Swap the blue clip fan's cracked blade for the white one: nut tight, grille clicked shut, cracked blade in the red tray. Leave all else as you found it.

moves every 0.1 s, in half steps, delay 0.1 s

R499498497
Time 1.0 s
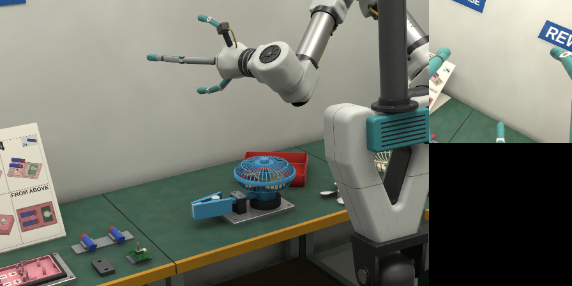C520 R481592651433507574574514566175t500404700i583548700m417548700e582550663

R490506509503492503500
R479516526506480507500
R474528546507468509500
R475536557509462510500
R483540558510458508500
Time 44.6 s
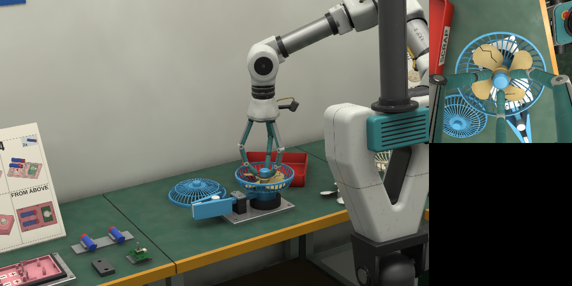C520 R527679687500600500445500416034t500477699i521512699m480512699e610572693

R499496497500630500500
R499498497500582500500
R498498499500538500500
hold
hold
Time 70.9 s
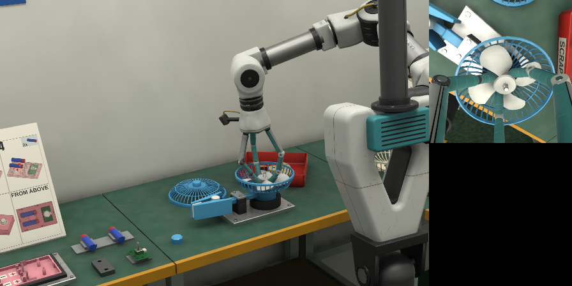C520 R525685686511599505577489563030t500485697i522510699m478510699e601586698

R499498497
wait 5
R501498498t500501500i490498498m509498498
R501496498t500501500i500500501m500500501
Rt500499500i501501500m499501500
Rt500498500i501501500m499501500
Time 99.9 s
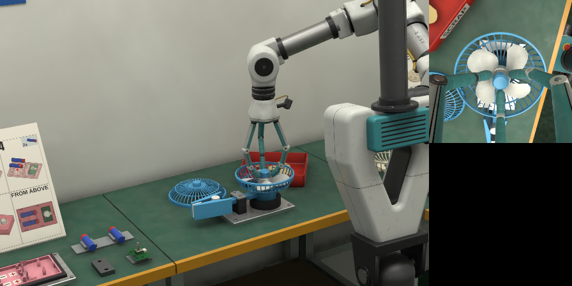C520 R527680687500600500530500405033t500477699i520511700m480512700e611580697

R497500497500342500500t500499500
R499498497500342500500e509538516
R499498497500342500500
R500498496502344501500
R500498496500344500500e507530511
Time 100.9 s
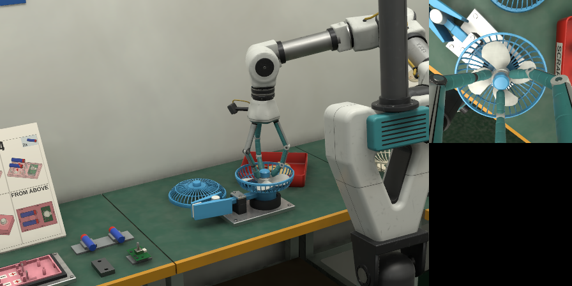C520 R527680687500600500556500583034t500476699i520511699m480512700e614593702

R501498496500344500500
R499498497500344500500e504522506
R499498497500344500500
R499498497500344500500
R499498497500352500500
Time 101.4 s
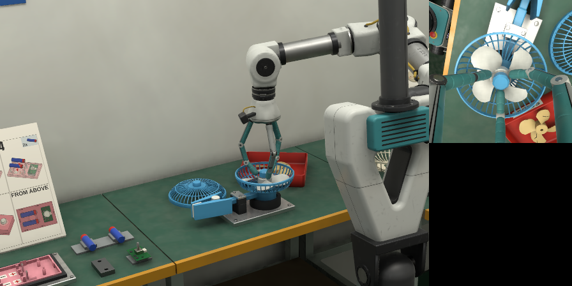C520 R527680687500600500450500586034t500476699i520511699m480512700e614598704

R501500498500392500500
R499498497500440500500
hold
R499498497
hold
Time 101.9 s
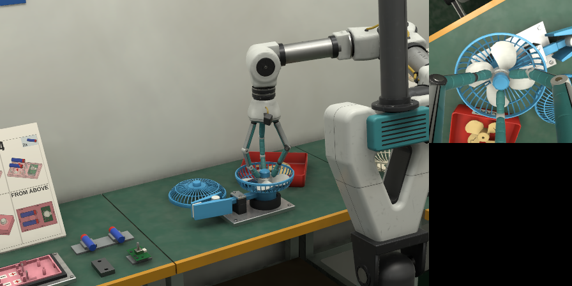C520 R528680687500600499410500544034t500476699i520511699m480512700e615600704

hold
R499498497500504500500t500505500i496498500m505497500
R499498497500508500500t500510500i491495500
R499498497502510501500t500505500i496498500m505497500
R499498497502516501500t500501500i500500501m501500500
R499498497500554500500t500505498i494497498m507496497e499488497
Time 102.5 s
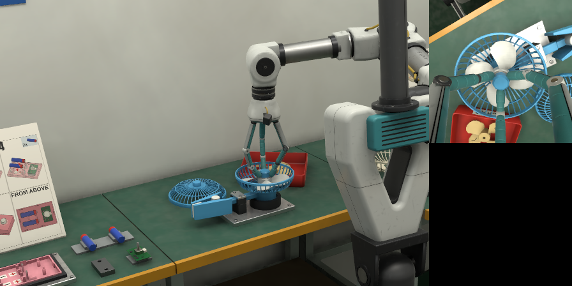C520 R528680687500600500412500547024t500482700i516509700m484510700e615600704

R499498497500600500500t500511496i487493495m513492495
R498498495500636500500t500513496i484492494m515490495
R497496497500652500500t500512496m514490495
R497496497500656500500t500513496i483492494m515489494e500480496
R499496497500658500500i483492493m516488493
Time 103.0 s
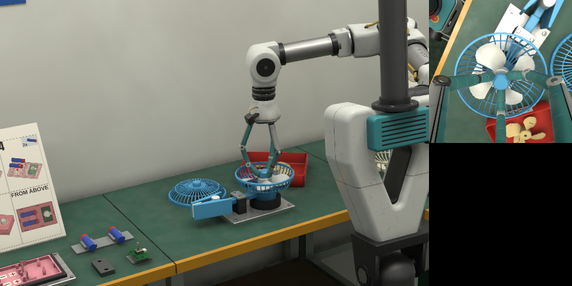C520 R527680687499600500470500595021t500483699i515508699m485510699e614597703

R499496497500658500500
R499496497500656500500e498474493
R499496497500656500500
R499496497500656500500
R499496497500658500500e498474493
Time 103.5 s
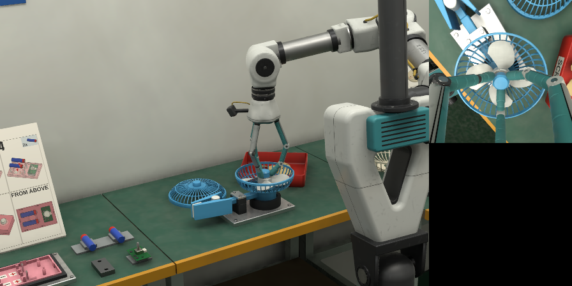C520 R527680687500600500580500560021t500483699i515508699m485509699e614591702

R499496497500658500500
R499496497500658500500
R499496497500658500500e492466486
R501496498500658500500
R501496498501656498500
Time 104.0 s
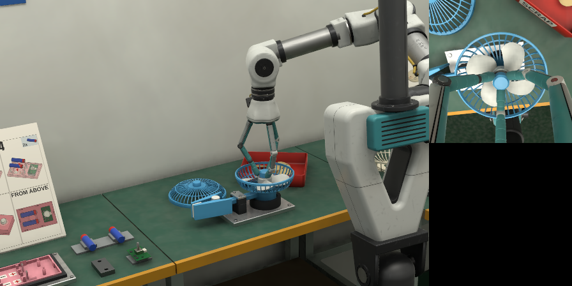C520 R527680687500600500589500454021t500483699i515508699m485509699e612584699

R501496498501656498500
R499496497500656500500
R500496496500658500500i482493494m515488494e494464483
R500496496500658500500
R500494496500658500500
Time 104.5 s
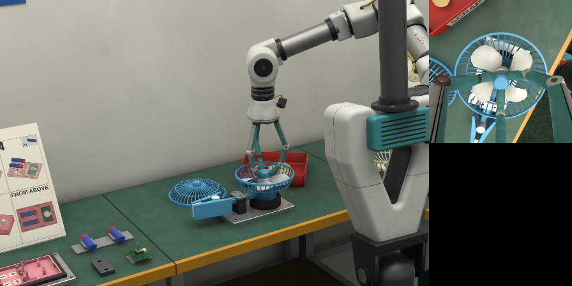C520 R527680687500600500509500400021t500483699i515508699m485509699e611577696

R500496496500656500500
R500496496500656500500e486456474
R499496497500648500500
R499494497500608500500
R499496497500560500500
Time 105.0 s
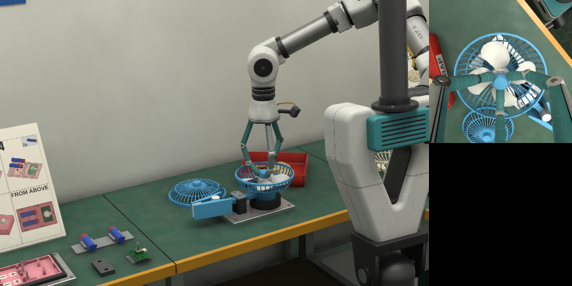C520 R528680687500600500416500446021t500483699i514508699m484508699e608568690

hold
hold
hold
hold
R499496497500494500500t500507498i491496497m508494497
R499494497500482500500t500499500i499500500m500500501
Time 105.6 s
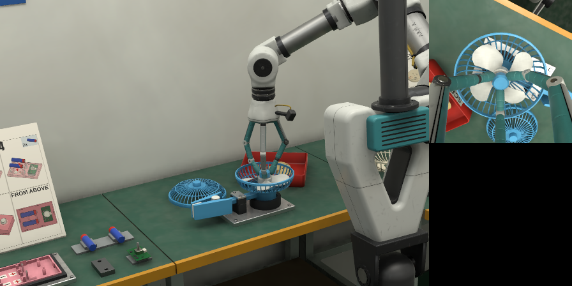C520 R528680687500600500408500461021t500483699i514508699m484508699e608567690

R499496497500440500500i501500500m499500500
R499496497500396500500t500499500i501501500m499501500
R499498497500362500500t500499499i502501499m499502499
R499498497500348500500t500498500i502501500m499502500
R498498499502344501500t500496500i504502500m497502500e512542524
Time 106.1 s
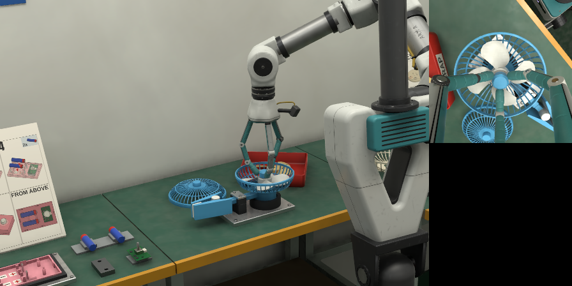C520 R527680687500600499445499417027t500480699i517510699m482510700e610574694

R498498499502344501500
R499498497502344501500
R500498496501344498500
R499498497501342498500
R499498497502342501500e509538516
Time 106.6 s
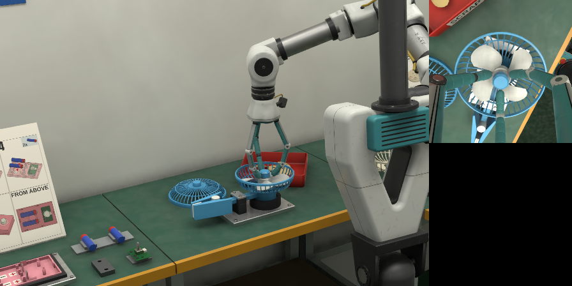C520 R527680687500600500551500414034t500477699i520512699m479511700e612582698

R497498497502342501500
R500498496500344500500
R500498496500344500500e505534515
R499498497500344500500
R499498497500344500500
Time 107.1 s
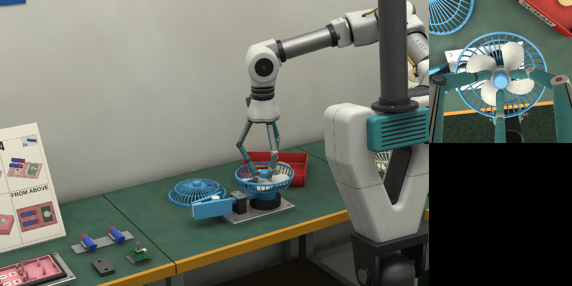C520 R527680687500600500600500508034t500477699i520512699m479511700e613589701

R500498496500342500500e505526508
R500500496500342500500
R501498498500342500500
R501498496500344500500
R501498498500344500500e504528508
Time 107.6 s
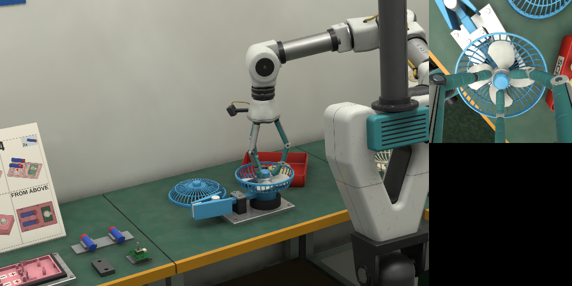C520 R527680687500600500536500593034t500477699i520512699m479511700e614595703

R499498497500344500500
R499498497500342500500
R499498497500342500500e502524505
R501498498500352500500
R499498497500394500500
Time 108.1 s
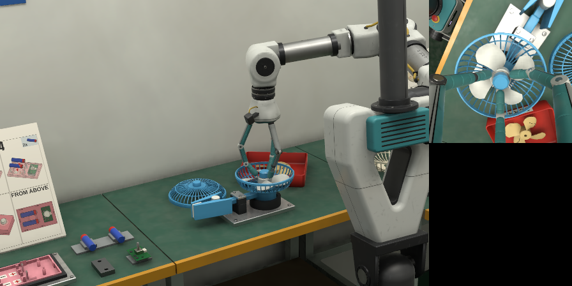C520 R527680687500600499432500573034t500477699i520512699m479511700e615599704

R499498497500442500500
R499498497500478500500
R499498497
hold
hold
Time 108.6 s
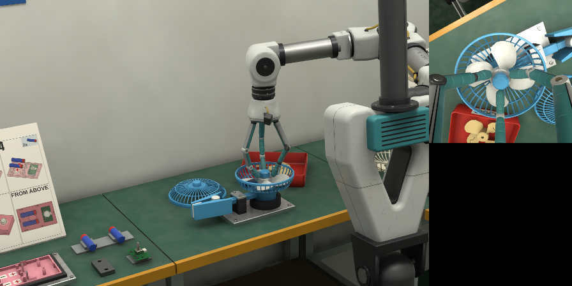C520 R528680687500600499410500544034t500477699i520512699m479511700e615600704

R499498497500504500500t500505500i496497500m506497499
R499498497500508500500t500510500i491494500m510495499
R499498497500510500500t500503500i496497499m505497499
R499498497500516500500t500507497i489494496m512493496
R499498497500554500500t500512495i483491493m518489493e501490498
R500498496500600500500m518490493
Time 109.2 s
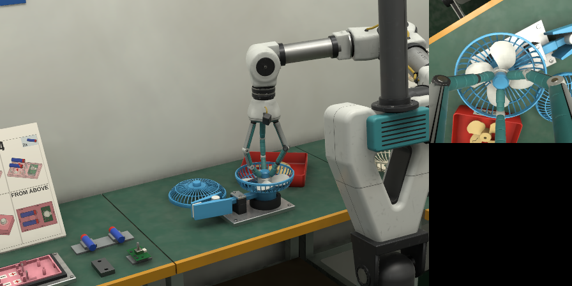C520 R527680687500600499413500550022t500483698i516508699m485509699e615600704

R500498496501636498500i483493494m517489493
R500498496501652498500
R497496497500656500500i482493494m516488493e500480496
R499496497502656501500t500513495i480492492m519486491
R499496497500656500500t500515495i477491491m522485490
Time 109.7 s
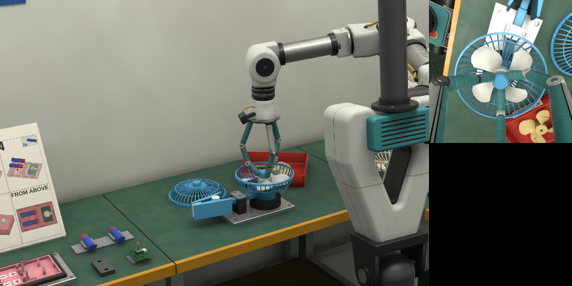C520 R527680687500600500492500600021t500483698i515507699m485509699e614596703

R499496497500656500500t500516494i475490490m524484489e498474493
R499496497500658500500
R499496497500658500500
R499496497500658500500e498472493
R499496497500656500500
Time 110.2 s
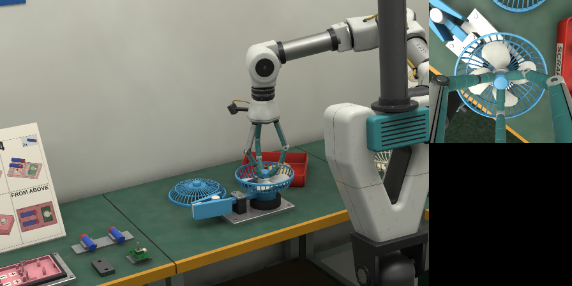C520 R527680687500600500586500551020t500484698i515507699m486509699e613590702

R499496497500656500500
R499496497500656500500
R499496497500658500500i474491490m523483489e498468489
R499496497500652500500
R500496496500630500500
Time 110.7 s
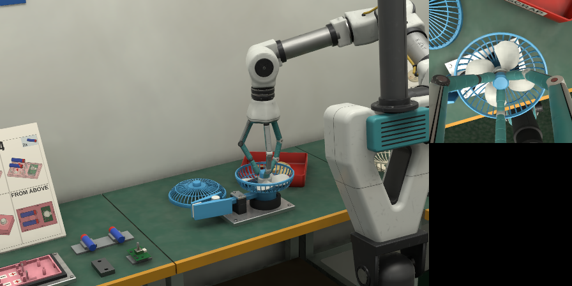C520 R527680687500600500584500445020t500484698i515508699m485509699e612584699

R500496496500602500500
R499496497500582500500
R499496497501572498500
R499496497501570498500
R499496497500568500500t500516495i475492490e499480491
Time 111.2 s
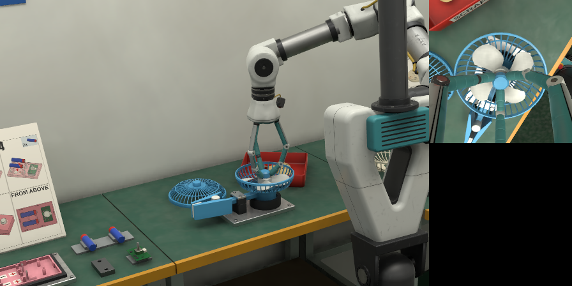C520 R527680687501600500524500403020t500484698i515507699m485508699e611580697

R499496497502568501500
R500494496502568501500
R500496496500570500500
R499496497500570500500t500515495i473494490m523481488
R499496497500570500500
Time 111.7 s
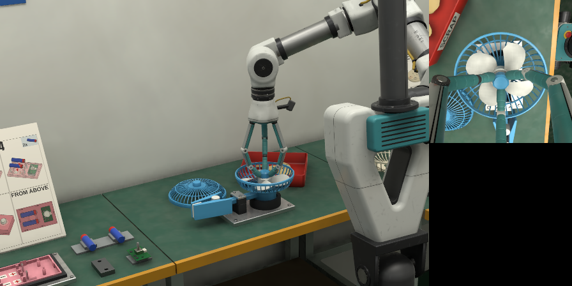C520 R527680687500600500480500402020t500484698i516506699m486510699e610576695

R499498497500496500500i472496490m521480489
Ri471498490m520479489
hold
hold
hold
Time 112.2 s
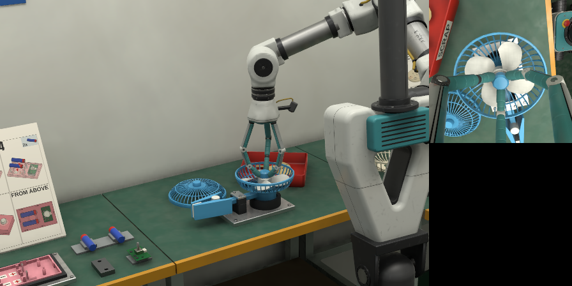C520 R528680687500600499477499403020t500484698i515507698m485509699e611577696

R499498497500510500500
R499498497500520500500
R499498497500528500500
R499498497502528501500i472498490m521479488
R499498497500496500500
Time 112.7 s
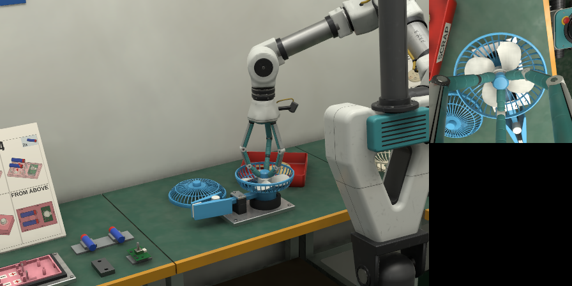C520 R527680687500600499466499406020t500484698i515506698m486510699e611576695

R499498497500486500500
Ri471499490m520477488
hold
hold
R499496497t500511497i482496494m516485493
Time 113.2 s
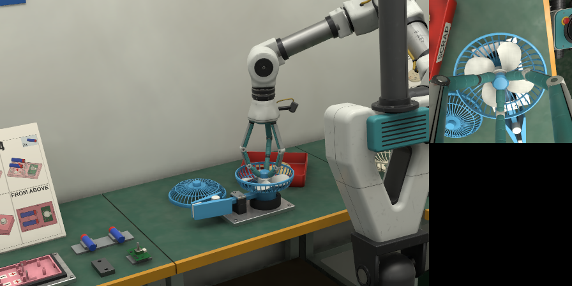C520 R528680687500600499472499404020t500484698i515507698m485508699e611577696

R499492497t500503499i494500498m505496498
R499480497t500499500i500501500m499500500
R496464499502500501500t500499500i501501500m499500500
R479450505508494507500t500499500i501501500m498500500
R458448514516486519500t500498500i501501500m498501500
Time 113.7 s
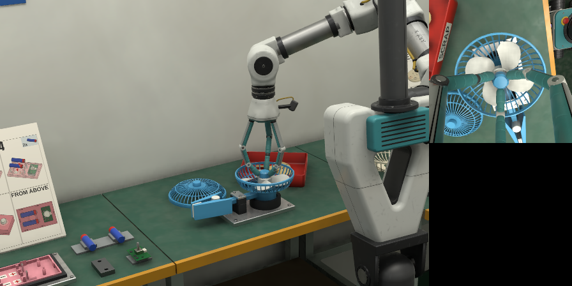C520 R527677688500600500472499404024t500482698i517508699m483509699e612574695

R435464525535474539500t500496500i503503500m497502500
R416480535552464556500t500496501
R397492541558452556500i502502500m498501500
R378502546556444544500t500498501e470498493
R370522552546444526500i501501501e436522500
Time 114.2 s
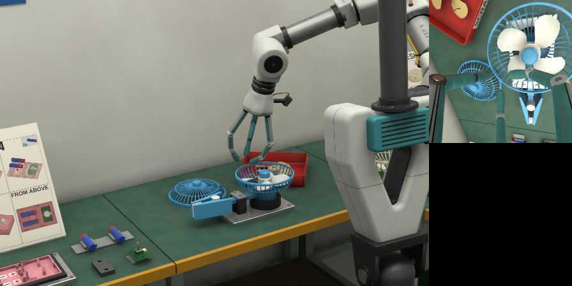C520 R507671697465590526495526404033t500477699i520511699m480511699e612570693

R373544553537448510500
R406558540527460502500
R442562523518472496500
R473546509511484498500
hold
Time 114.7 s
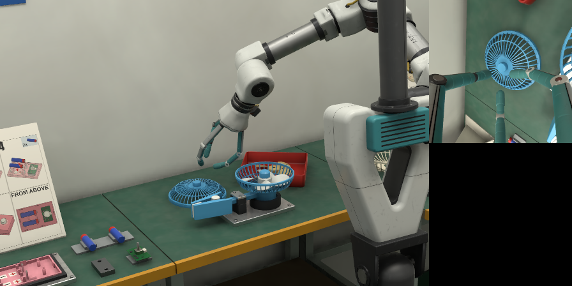C520 R489680705455584531519543412034t500476699i521512700m479512699e599578694

hold
hold
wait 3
R501500498
hold
hold
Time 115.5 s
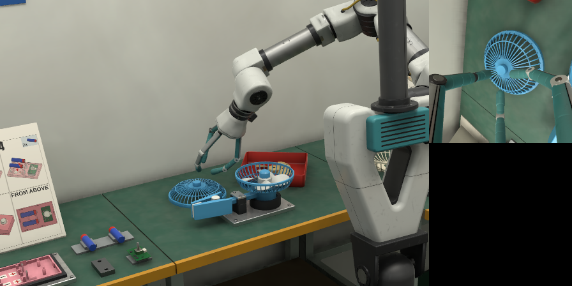C520 R488682706454583531520544413034t500476699i521512700m479512699e599579694

R480506514490500481500t500502500i497498499m502499500
R461512524477500464500t500507498i490494497m509495498
R450518530468500449500t500502499i497498499m503499499
R454522526463500446500t500498501i503502501m498501501
R464526516462500447500
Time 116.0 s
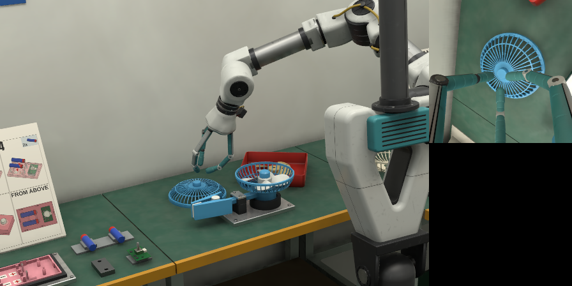C520 R484685710472594521527528408024t500480698i515509698m484509698e586590693

R471538510466500453500
R479546505473500464500
R489542502485500477500
R496528499
R501514498499500497500
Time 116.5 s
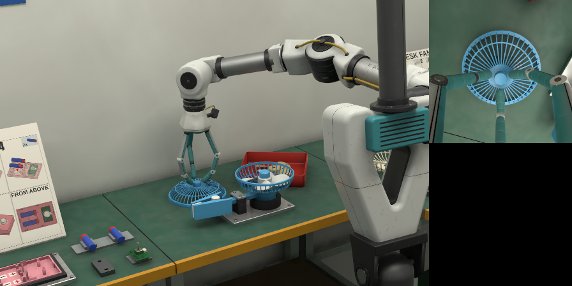C520 R481694710500600500531500405032t500477700i519511699m481511700e566608685

hold
hold
hold
Rt500505500i496498500m504498500
Rt500510500i492495500m509495500
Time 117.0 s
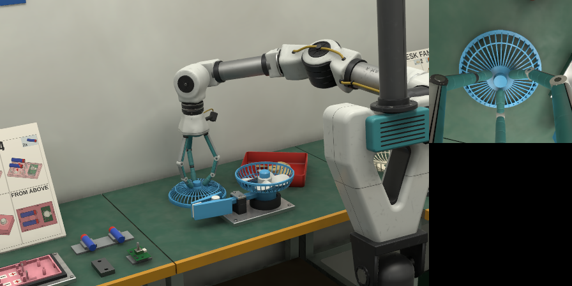C520 R481695710500600500531500405030t500478700i519511699m481511700e566608685

Rt500504500i498499500m502499500
Rt500506498i493496498m508495497
Rt500511495i486492494m514492494
Rt500514495i483490493m517490493
hold
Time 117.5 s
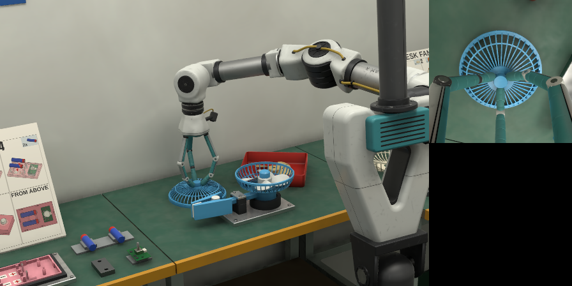C520 R481695711500600500531500405019t500484699i514508699m486508699e566608685

Rt500512496i485490494
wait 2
R501478498
R501454496
R504418495
R509390493
R522368487
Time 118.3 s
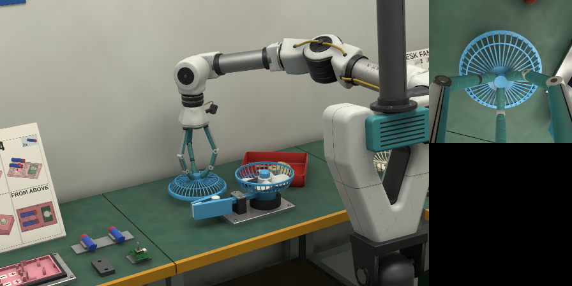C520 R482685710500600500531500405018t500484699i514508699m487508699e568602686

R540362479
R569380464
R595412450
R619450438e625424538
R632476432e636436536
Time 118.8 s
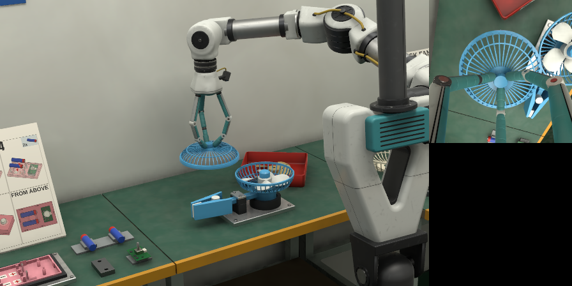C520 R496663703499600501531501405018t500484699i514508699m487508699e585584690

R640494428
R640502428
R625510434
R602514444
R566522461
